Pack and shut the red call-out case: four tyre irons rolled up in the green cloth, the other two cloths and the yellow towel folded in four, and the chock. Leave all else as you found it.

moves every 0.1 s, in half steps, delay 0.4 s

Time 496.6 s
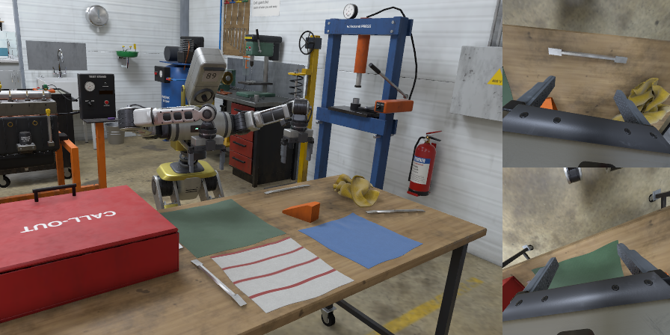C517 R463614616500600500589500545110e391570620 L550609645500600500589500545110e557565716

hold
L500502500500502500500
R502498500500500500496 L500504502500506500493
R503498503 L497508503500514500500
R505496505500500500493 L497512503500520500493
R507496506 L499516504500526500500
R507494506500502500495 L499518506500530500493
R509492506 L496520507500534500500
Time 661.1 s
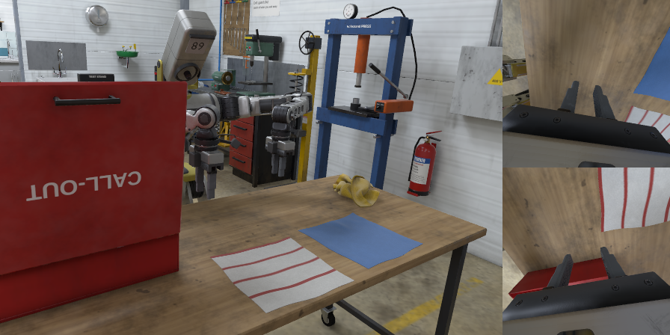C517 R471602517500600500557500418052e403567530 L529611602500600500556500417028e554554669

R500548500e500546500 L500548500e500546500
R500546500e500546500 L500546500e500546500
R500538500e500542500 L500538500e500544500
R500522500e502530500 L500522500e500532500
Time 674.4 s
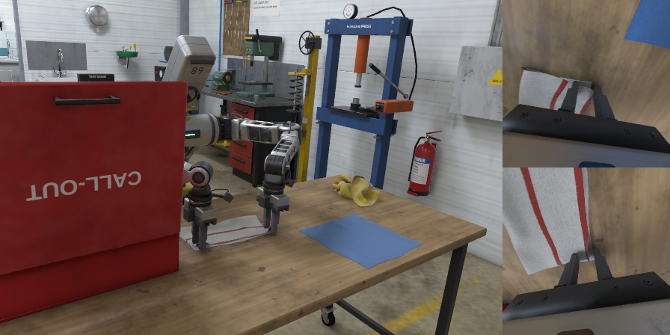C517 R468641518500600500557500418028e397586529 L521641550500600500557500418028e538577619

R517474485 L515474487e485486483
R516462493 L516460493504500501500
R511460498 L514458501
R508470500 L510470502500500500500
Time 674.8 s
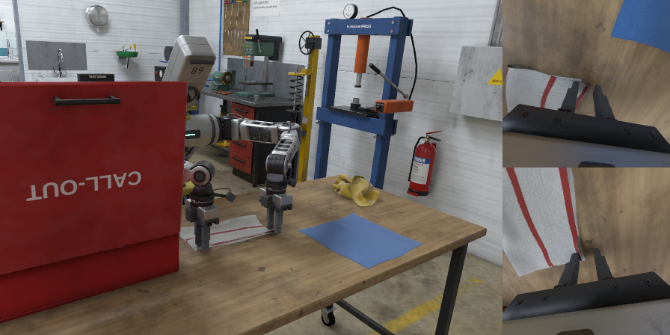C517 R471639513501600499557499418028e400585529 L525639545501600499557499418028e537577617

R506482499 L506484501
R502494500
hold
hold
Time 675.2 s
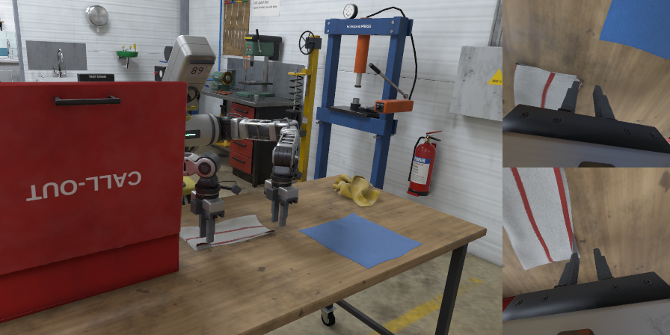C517 R474632512500600500557500418028e403582530 L527632545500600500557500418028e536574616

R503500505500506500500 L509500506
R507500508500510500503 L517498516500500500505
R513500515500516500500 L531496529
R518502522500524500500 L543494540500500500505
R523502527500530500500 L554492552
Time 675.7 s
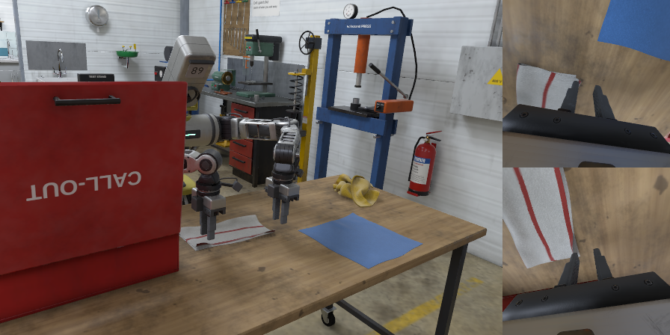C517 R474631512500600500557500418028e404581530 L528631545500600500557500418028e536573616

R524502530498534502503 L559490558500500500505e535490558
R526500532498534502500 L563490560e532490562
R524500532498534500500 L563492560500500500505e528494559
R524500532500534500500 L562492562
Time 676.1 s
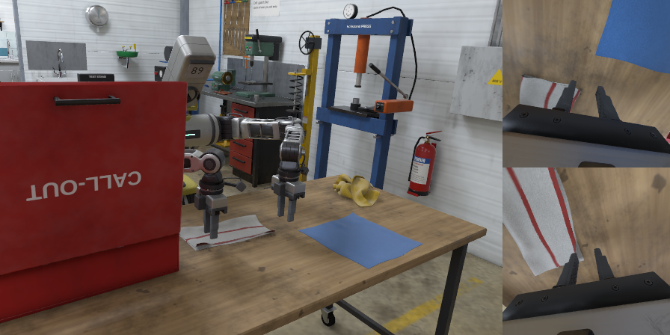C517 R477631516500600500544500410031e407581530 L535630552500600500557500418038e543572625

R524502532500534500504 L561490560500500500503
R526502532500536500500 L556492555
R526502532498536500500 L548494545
R524500530498534500500 L534496532
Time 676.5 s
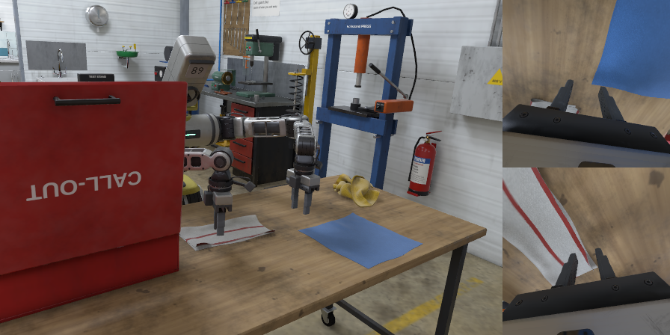C517 R483631523499600498520499402034e412581532 L549628565500600500557500418048e549571639

R524500530498534500504 L522496521
R524500532500534500500 L510498510
R524502532500534500500
R526502532500534500500
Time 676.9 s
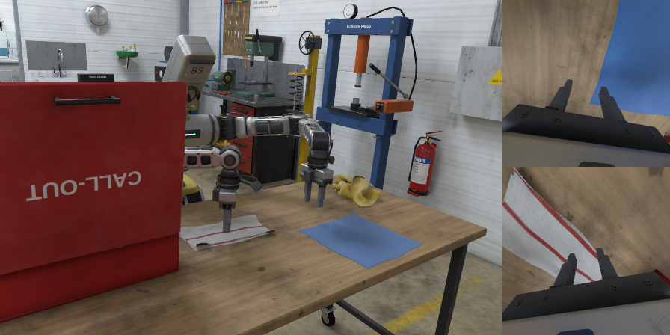C517 R488631530499600498493498400038e417581534 L560626576500600499557499418051e552572649

R526502530498536500504
R524500532498536500500
R524500532498534500500
R524500530500534502500
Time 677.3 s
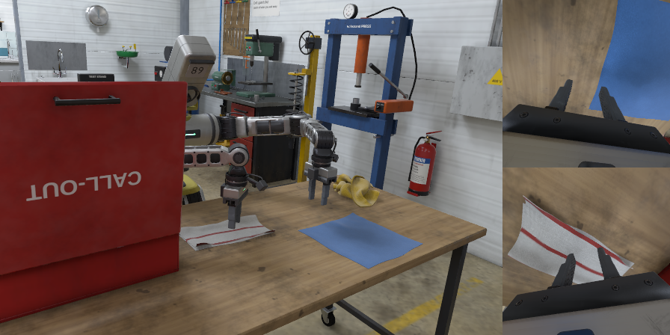C517 R493631536498600498471497404042e422581536 L562626578500600500557500418051e552572650

R524502530500534502504
R524502532498534500500
R522502529498534500500
R521504525500532500500
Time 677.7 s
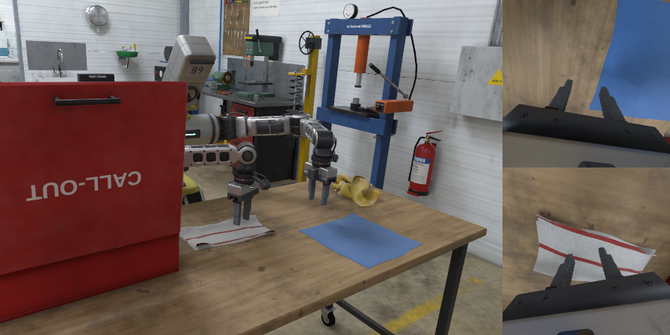C517 R499632543498600497444496417046e429581541 L562626578500600500557500418051e552572650

R519506525500528500500
R523512527498518500500
R526520532498506500503
R523526527
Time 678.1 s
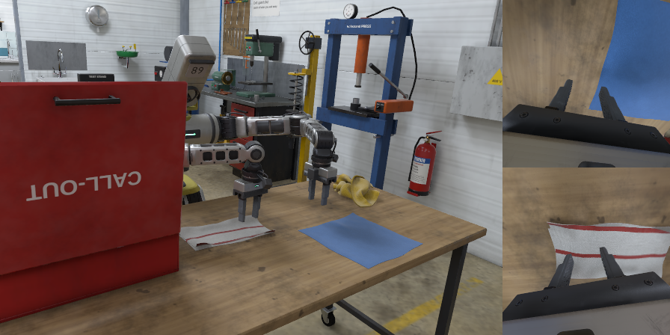C517 R504632550496600497425495434050e435581545 L562626578500600500557500418051e552572650

R516526520
R508524510
R503522505
R500512500
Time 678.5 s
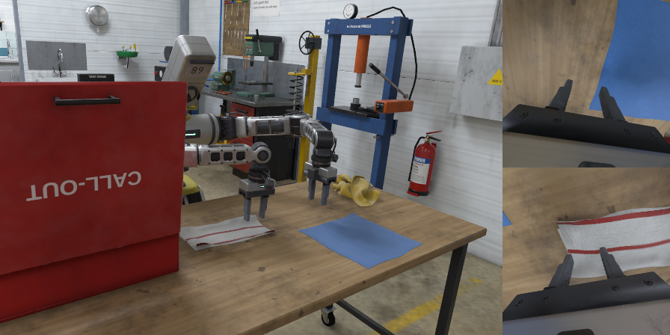C517 R509635556496600497418495443053e440583550 L562626578500600500557500418051e552572650

hold
hold
hold
R500512498
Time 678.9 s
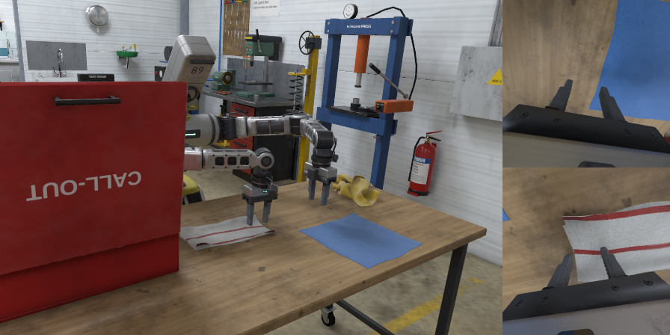C517 R511640558496600497418495443053e441585551 L562626578500600500557500418051e552572650

R500520498
R500516498
R498506500500500502492
R497506497
R493506494500500502491
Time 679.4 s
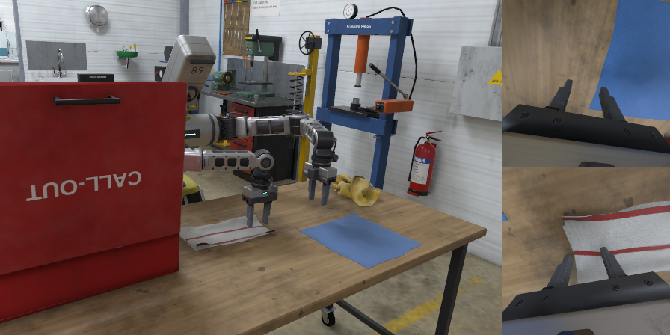C517 R511642558496600497418495443053e441586551 L562626578500600500557500418051e552572650

R490504492497500503500
R488504491497502505492
R490504492
R490504492497500503492
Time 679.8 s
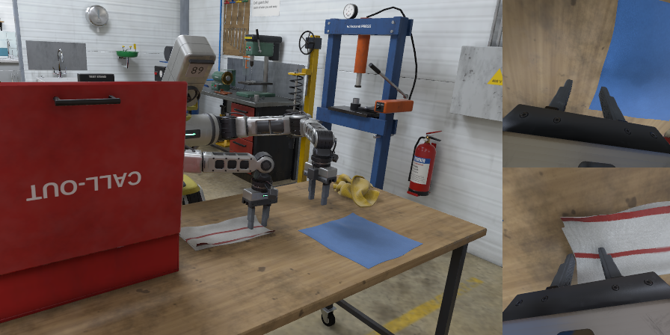C517 R511643558496600497418495443037e441586551 L562626578500600500557500418051e552572650

R490504492497500505500
R491504492497500505500
R493504494
R493504494497500503500
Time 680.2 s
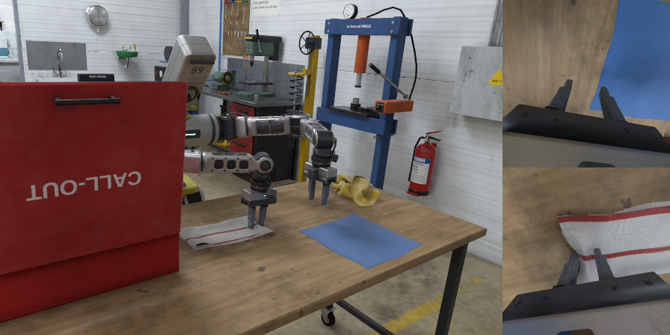C517 R509643557494600496418493443022e440586550 L562626578500600500557500418051e552572650

hold
hold
R495504497497500503492
R493502494497500505490
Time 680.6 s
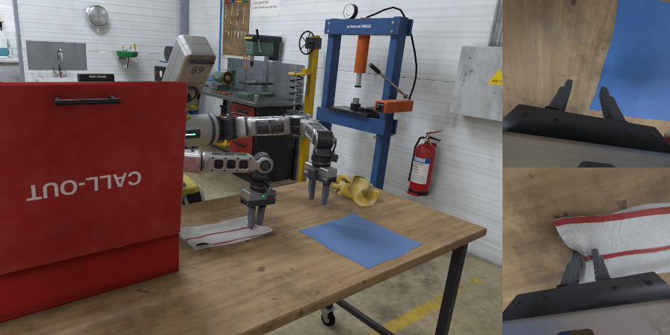C517 R508643556493600495418491443023e441586550 L562626578500600500557500418051e552572650

R491500494497500503491
R493498494
hold
hold
